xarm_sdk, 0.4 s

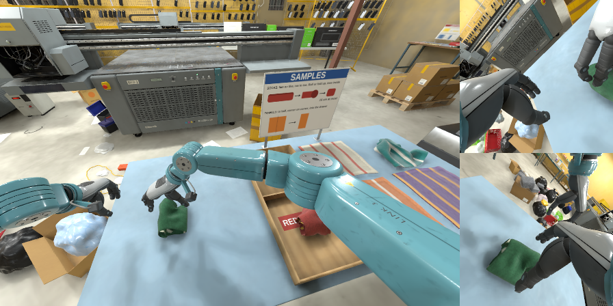R 405 203 917, 0 0 -100, -10 100 0, 96, tips 15 -12 123, 21 102 125, 4 106 126. L 398 372 939, 0 0 -100, -98 -22 0, 45, tips 15 -17 124, 21 -76 125, 4 -77 125. Base. Head 0 42. Camera 147 0 1384, 74 0 -67, 0 -100 0
right.set_servo_cartesian([404.7, 203.2, 917.1, -179.8, 0.0, -174.4])
right.set_gripper_position(850)
right.move_thumb(14.6, -12.2, 123.0)
right.move_index(21.1, 101.9, 125.5)
right.move_middle(3.7, 106.1, 125.8)
left.set_servo_cartesian([398.3, 371.9, 939.5, -180.0, -0.1, -77.5])
left.set_gripper_position(395)
left.move_thumb(14.8, -16.9, 124.4)
left.move_index(20.9, -76.3, 125.4)
left.move_middle(4.1, -76.7, 125.3)
base.move(0.0, 0.0, 0.0)
head.move(-0.1, 42.1)

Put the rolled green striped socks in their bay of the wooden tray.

right.set_servo_cartesian([403.7, 205.3, 908.0, -179.8, 0.0, -173.3])
right.move_thumb(14.7, -12.3, 122.9)
right.move_index(21.2, 105.1, 124.6)
right.move_middle(3.7, 106.3, 125.8)
left.set_servo_cartesian([398.4, 372.0, 939.5, -180.0, -0.1, -77.5])
left.set_gripper_position(398)
left.move_thumb(14.8, -17.1, 124.4)
left.move_index(20.8, -76.7, 125.6)
left.move_middle(4.4, -77.1, 125.1)
base.move(-0.2, 0.1, 0.0)
head.move(0.0, 42.0)
